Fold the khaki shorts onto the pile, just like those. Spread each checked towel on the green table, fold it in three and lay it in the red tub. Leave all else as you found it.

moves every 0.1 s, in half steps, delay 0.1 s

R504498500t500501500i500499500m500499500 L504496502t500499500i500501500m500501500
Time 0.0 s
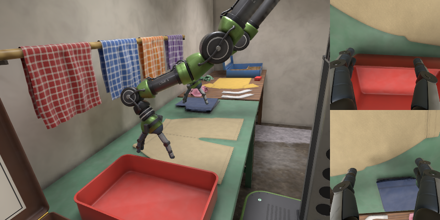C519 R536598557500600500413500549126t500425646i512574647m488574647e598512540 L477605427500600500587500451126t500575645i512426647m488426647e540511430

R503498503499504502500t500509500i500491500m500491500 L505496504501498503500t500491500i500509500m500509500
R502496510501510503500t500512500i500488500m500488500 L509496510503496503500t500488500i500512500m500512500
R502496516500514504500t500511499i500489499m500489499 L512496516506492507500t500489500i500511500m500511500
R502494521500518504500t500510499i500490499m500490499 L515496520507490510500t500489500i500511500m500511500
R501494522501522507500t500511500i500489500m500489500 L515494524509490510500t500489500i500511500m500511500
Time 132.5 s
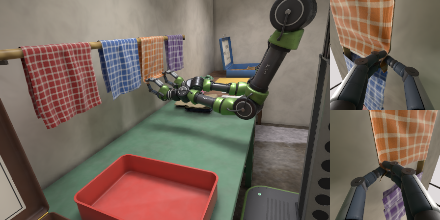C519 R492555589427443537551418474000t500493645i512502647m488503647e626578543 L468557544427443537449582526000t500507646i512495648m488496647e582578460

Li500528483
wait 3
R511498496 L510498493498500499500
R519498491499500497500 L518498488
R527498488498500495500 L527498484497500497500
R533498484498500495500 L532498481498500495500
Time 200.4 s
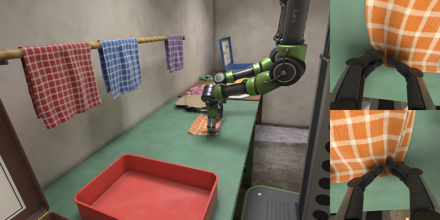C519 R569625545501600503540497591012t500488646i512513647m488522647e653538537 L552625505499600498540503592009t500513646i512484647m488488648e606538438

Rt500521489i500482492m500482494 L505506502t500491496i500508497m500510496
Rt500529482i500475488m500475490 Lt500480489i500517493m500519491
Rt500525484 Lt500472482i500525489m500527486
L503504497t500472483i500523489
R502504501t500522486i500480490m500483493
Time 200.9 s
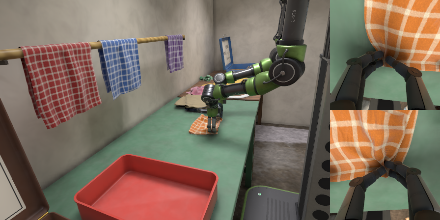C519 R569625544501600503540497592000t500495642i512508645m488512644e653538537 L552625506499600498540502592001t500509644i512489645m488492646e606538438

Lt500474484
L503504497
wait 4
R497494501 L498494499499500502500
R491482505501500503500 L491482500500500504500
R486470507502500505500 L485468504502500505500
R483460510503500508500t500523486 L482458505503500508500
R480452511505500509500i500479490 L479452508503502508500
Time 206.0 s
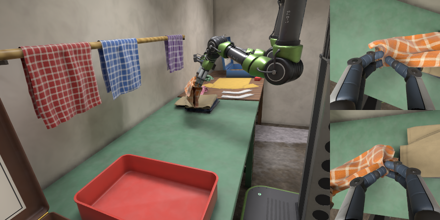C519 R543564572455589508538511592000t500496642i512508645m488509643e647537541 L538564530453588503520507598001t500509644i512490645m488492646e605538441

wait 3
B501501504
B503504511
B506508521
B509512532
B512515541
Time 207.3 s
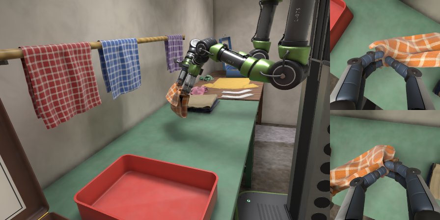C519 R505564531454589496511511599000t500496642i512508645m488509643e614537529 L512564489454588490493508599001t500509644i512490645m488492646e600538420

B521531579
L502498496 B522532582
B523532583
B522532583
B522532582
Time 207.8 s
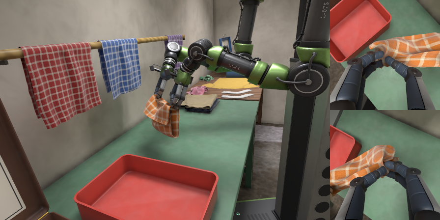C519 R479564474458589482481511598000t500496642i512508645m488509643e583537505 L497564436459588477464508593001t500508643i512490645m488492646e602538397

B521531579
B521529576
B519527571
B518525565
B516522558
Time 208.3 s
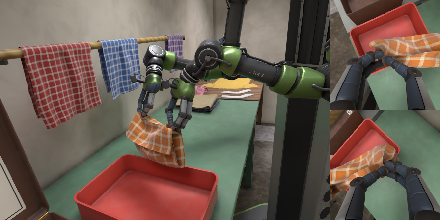C519 R470564418464589472456510589000t500496642i512508645m488509643e563537476 L499564387467588467440507580000t500508643i512490645m488492646e610538378

B515519551
B512516543
B510513533
B507509523
B504505514
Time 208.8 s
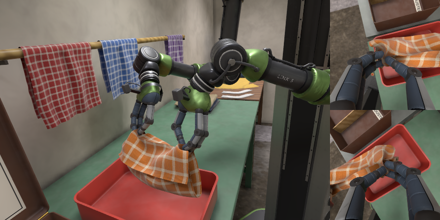C519 R472564388468589467443510582000t500496642i512508645m488509643e555537459 L505564361472588463429507570000t500508643i512490645m488492646e616538368

hold
hold
hold
hold
hold
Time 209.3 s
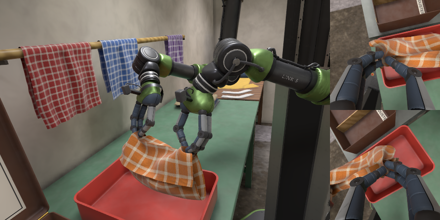C519 R472564387469589466443511581000t500496642i512508645m488509643e554537458 L505564360472588462429508570000t500508643i512490645m488492646e616538368

hold
hold
hold
hold
hold
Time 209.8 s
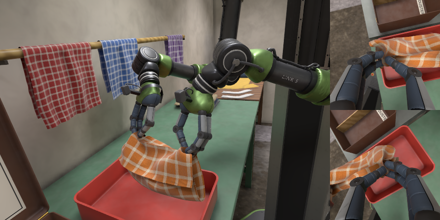C519 R472564386469589466443511581000t500496642i512508645m488509643e554537458 L505564360472588462429507570000t500508643i512490645m488492646e616538368

hold
hold
hold
hold
R492498499500498500500 L495498502500498500500
R484498497500496500500 L486498502500496500500
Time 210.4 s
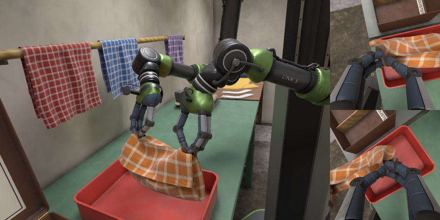C519 R472564386469589466443511581000t500496642i512508645m488509643e554537458 L505564360472588462429507570000t500508643i512490645m488492646e616538368

R473498497 L477498503
R469500495502494501500 L472500503500494500500
R465500495502494501500 L472500503500494500500
R465500495502492501500 L472500503503494499500
R463500495501492498500 L471500502503494499500
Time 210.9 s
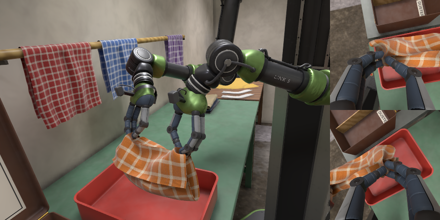C519 R466564385470589466440510579000t500496642i512508645m488509643e548536455 L500564360474588461426508567000t500508643i512490645m488492646e610537368

R464500493501492498500 L471502502503494499500
R462502492502492501500 L469502501502492501500
R462504492502492501500 L471504502500492500500
R464504493502490501500 L471504502500492500500
R465504491503490499500 L471506500500492500500
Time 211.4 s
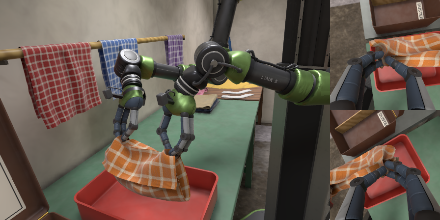C519 R459565384472589465435510576000t500496642i512508645m488509643e539534452 L494565360476589461423507564000t500508643i512490645m488492646e604537368

R467506490503490499500 L472506499503490499500
R470506489503490499500 L475508498503490499500
R471508487502490501500 L477510497503490499500
R473512486504490500500 L478512495504492500500
R476518485504490500500 L479518493505492498500
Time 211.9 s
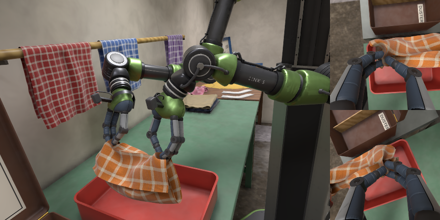C519 R452567382475590464430509571000t500496642i512508645m488509643e531531448 L488567360480590461419507559000t500508643i512490645m488492646e598535369

R477526483507490499500 L480526491507492499500
R477534483507488499500 L481536489508492497500
R477542483509488500500 L483544488508494497500
R480548485510488498500 L485548489508494497500
R485552485510490498500 L487552490508494497500
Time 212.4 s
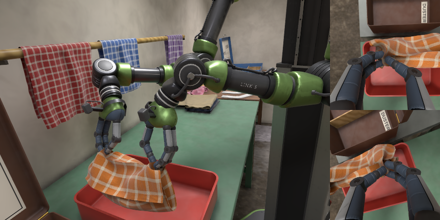C519 R447573379479592467425506566000t500496642i512508645m488509643e524526444 L484573358483592464417506555000t500508643i512490645m488492646e593534368

R488552488509490500500 L490554493508492497500
R492552492509490500500 L493554495508492497500
R496552498509490500500 L498552499510494498500
R501550503510490498500 L503552503510496498500
R506552507510492498500 L506552507510496498500
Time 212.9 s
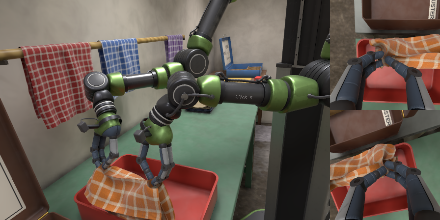C519 R444584377482594472421503561000t500496642i512508645m488509643e518522441 L482584357487594469414505551000t500508643i512490645m488492646e591533367

R509550510510492498500 L509552510510498498500
R510548513510492498500 L510548513508498497500
R512546516510494498500 L512546516508498497500
R513542519507494499500 L514544522
R515540524507494499500 L517542525505496498500
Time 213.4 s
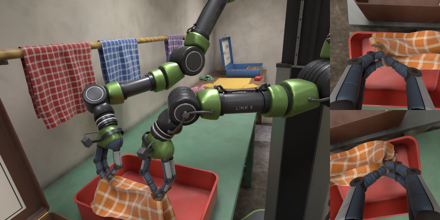C519 R446594379485596477418501557000t500496642i512508645m488509643e515520439 L483594360489596475413504550000t500508643i512490645m488492646e591533367

R518538530507494499500 L518540528505496498500
R520538533507494499500 L519538532505496498500
R521536536 L520536535505498498500
R521534536505496498500 L521534536505498498500
R521534536505496498500 L520534533505498498500
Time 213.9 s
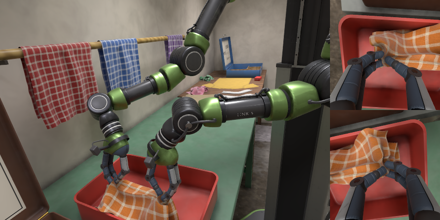C519 R449602385487597481416499554000t500496642i512508645m488509643e517522441 L486602366491597478412503548000t500508643i512490645m488492646e592534368

R520534533505494498500 L520534533505498498500
R520534533507494499500 L519534532507498499500
R518532530 L519532530507498499500
R518532530505496498500 L519532530505498498500
R518530530505496498500 L518532528505498498500
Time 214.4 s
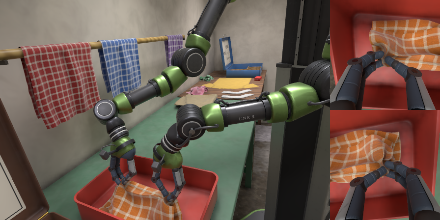C519 R452609392489598484414499551000t500496642i512508645m488509643e517523442 L490609372493598481412503547000t500508643i512490645m488492646e594534369

R518528530505496498500 L518530528505498498500
R518528528505496498500 L516530527505498498500
R516528527505496498500 L516528527505498498500
R517526525505496498500 L515528526505500498500
R517524525505496498500 L515524526505500498500
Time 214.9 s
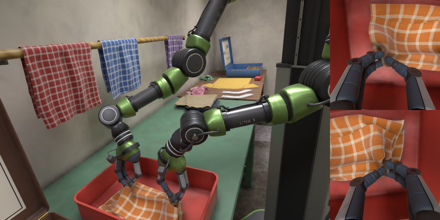C519 R455616397491599487413498548000t500496642i512508645m488509643e517523443 L493616378495599485411503546000t500508643i512490645m488492646e594534370

R515522524504496500500 L515524524505500498500
R515520524505498498500 L515520524505498498500
R515520524507498499500 L516520523505498498500
R514518522507500499500 L514518522505500498500
R514516522505500498500 L513516521505500498500
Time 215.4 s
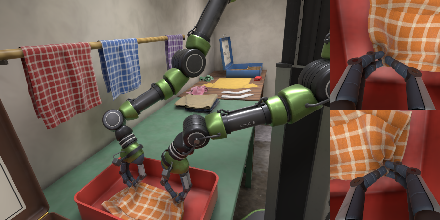C519 R458620402492599490412497547000t500496642i512508645m488509643e518523444 L495620383496599488411502546000t500508643i512490645m488492646e594534371

R513514519505500498500 L512514518505500498500
R512514518505500498500 L512514518505500498500
R510510513 L508508512503500497500
L506504507
hold
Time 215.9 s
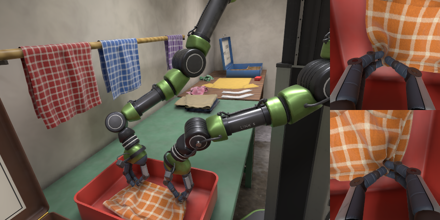C519 R460623406493600493412497547000t500496642i512508645m488509643e518523445 L497623386498600491411502546000t500508643i512490645m488492646e593534372

hold
hold
R499500502m500487494 L505500498i500519491m500523488
R497500503t500511493i500488494m500494498 L508500497t500485492i500511495m500514493
R496500505t500491501i500507500m500509502 L511500496t500505500i500494500m500495499
R496500505t500476503i500519501m500519503 L511500496t500520502i500482501m500481500
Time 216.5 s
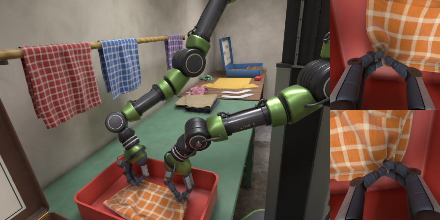C519 R459623406493600494412497547000t500494642i512508645m488510643e517523445 L498623386498600491411503546002t500509643i512489645m488491646e594534372

R494498504t500473504i500523502m500521504 L511500496t500523503i500480502m500479501
R492494503t500481502i500517501m500514502 L509498495t500519502m500483501
R494494504t500493501i500507501m500506501 L509498495t500507500i500494500m500493500
R494496504i500502500m500501500 L509496495i500499500m500498500
R497496503 L511498496t500499500
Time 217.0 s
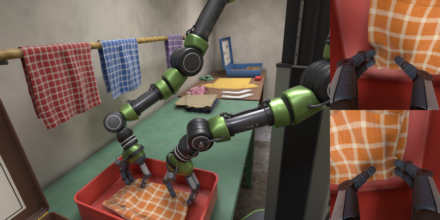C519 R458623407493600494412497547043t500470646i512529647m488529647e515522445 L499623385498600491411503546043t500531645i512471646m488471646e595535371

R494496504 L511498496
R496496505 L511498496
R496496505 L509498495
L508498497
hold
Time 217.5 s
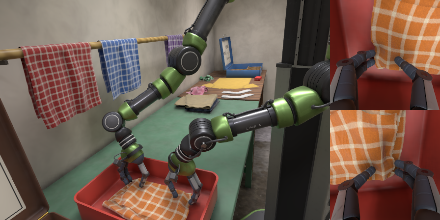C519 R456623408493600494412497547042t500470646i512529646m488529647e514521445 L501623384498600491411503546042t500530646i512471647m488471647e597535371

hold
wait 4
R503496497 L503498499
hold
hold
hold
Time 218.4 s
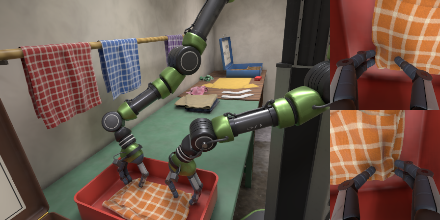C519 R456623408493600494412497547042t500470646i512529646m488529647e514521444 L501623384498600491411503546042t500530646i512471647m488471647e598535371

R502484501497500501500 L503484499497500501500
R501470503495500502500 L503468497496500505500
R501452503492502503500 L503450497493500506500
R502440501489504504500 L505438498489502506500
R501430498482508505500 L503430497483506508500
R501424498477514507500 L502424496477508507500
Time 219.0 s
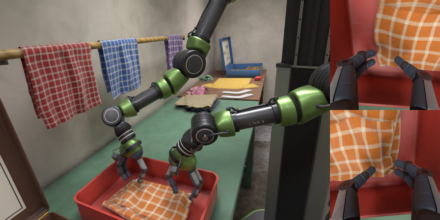C519 R456616408492599489412498548042t500470646i512529646m488529647e521526448 L501616384496599487411502546042t500530646i512471647m488471647e602536371

R500422496473520508500 L501422494474512510500
R498420495471524507500 L497420492472512509500
R497422492471522507500 L498422490474512510500
R496426489473522508500 L496426489474512510500
R497434488475520507500 L497436488476510509500
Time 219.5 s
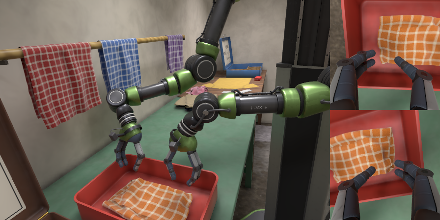C519 R455600406484595473419504559042t500470646i512529646m488529647e532532454 L500600382488595471415505553042t500530646i512471647m488471647e607537371

R499446488480516506500 L496446489480510506500
R499464493485510504500 L499464493
R500480496 L500480496492504503500
hold
hold
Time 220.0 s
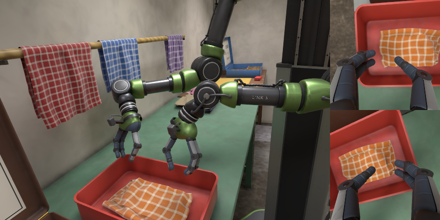C519 R454592404479591464425508565042t500470646i512529646m488529647e536533456 L499592380482591461418508556042t500530646i512471647m488471647e608537371

L503498499500500500500
hold
R504496500t500496500i500504500m500504500 Lt500504500i500496500m500496500
R504492500502500505500t500488500i500512500m500512500 L507494494494502499500t500513500i500487500m500488500
R507488499503498512500t500487500i500513500m500513500 L509488489487506499500t500513500i500487500m500487500
R510484498504496519500 L514484482481510498500
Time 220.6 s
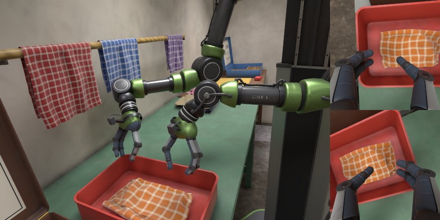C519 R454591404477591464424506565061t500460646i512538647m488538647e537534456 L500591380482589459418510557061t500540646i512461647m488462647e608537371

R512480497507496525500 L516480479477512498500
R515478496508496527500 L519480478475512498500
R515476496508496527500 L518478475473512497500
R518474495507494529500 L518476473471514496500
R518474495508494532500 L519476471469516497500
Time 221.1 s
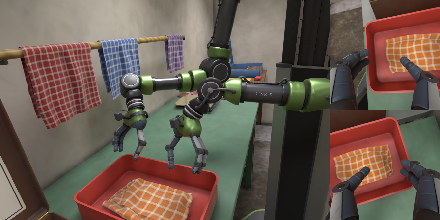C519 R456587404462587467423490563069t500456646i512543646m488542647e546536458 L503587375480582446424521561069t500544646i512458646m488457647e611538370

R518474495509492535500 L520474470467516496500
R520472494509492535500 L522474470464518497500
R521472492510492537500 L520472470464518497500
R524472491509492539500 L521472468462518496500
R524472491511492540500 L521474468460518496500
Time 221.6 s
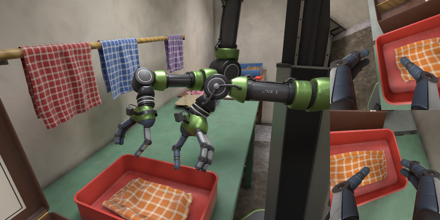C519 R459582403444577470425468557069t500456646i512543646m488542647e557538460 L506582368474568431432538563069t500544646i512458646m488457647e615538369

R525472489510492542500 L521474468460520496500
R525472489510492542500 L521474468459520495500
R527474488510492542500 L521474468458520497500
R529474489509492543500 L519474467456520496500
R529474489511492544500 L518476469456522496500
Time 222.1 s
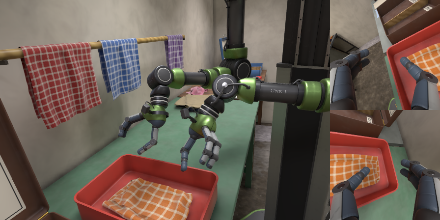C519 R463577400426561472434444550069t500456646i512543646m488542647e569538465 L510576362466547419442557558069t500544646i512458646m488457647e621538368

R529474489511490544500 L516476470456522496500
R528476486511490544500 L516476470456522496500
R528476486511490544500 L513478471456522496500
R531478485510492546500 L513478471456520496500
R531478483510492546500 L513480471456520496500
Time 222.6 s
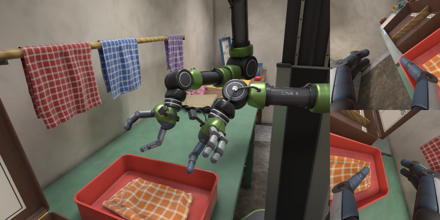C519 R468572398413539470452423541069t500456646i512543646m488542647e578537473 L512572355454523414452575546069t500544646i512458646m488457647e627538365

R533478484511492544500 L512480473456522496500
R534480482511490544500 L512480473456522496500
R534480482511490544500 L512480473456522496500
R533482480511490544500 L511482474459520495500
R533482480510490542500 L511484474459520495500
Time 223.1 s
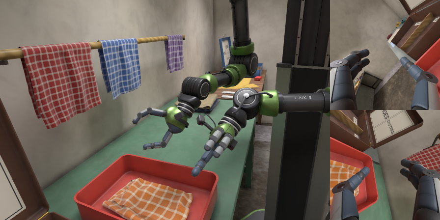C519 R474567394407513467475409533069t500456646i512543646m488542647e581535480 L514567350442500419460587528069t500544646i512458646m488457647e634537363

R533484480510492542500 L511484476460520496500
R533484480509492539500 L508484477460520496500
R533486480509492539500 L507486479462518496500
R533486480510492537500 L507486479462518496500
R533488480508492536500 L506488481464518497500
